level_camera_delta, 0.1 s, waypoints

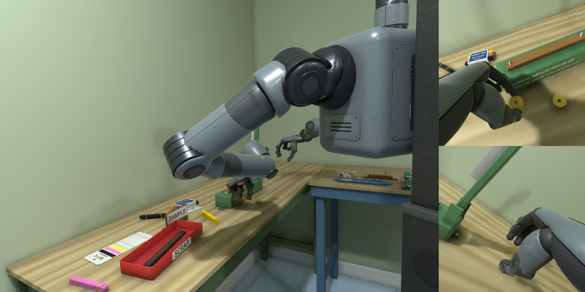R 312 248 1383, -29 93 20, -74 -35 58, 38, tips 17 20 123, 26 74 124, 6 74 124, -13 40 67. L 80 332 1037, 26 93 27, 84 -9 -53, 9, tips 16 -29 123, 25 -66 125, 6 -44 66, -13 -41 58. Camera 392, -1 13 99, 100 5 0

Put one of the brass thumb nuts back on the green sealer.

R499500500500499500501t500500500i500500500m500500500r500500501 L489474507500501501491t501494499i499506499m500500500r500499499
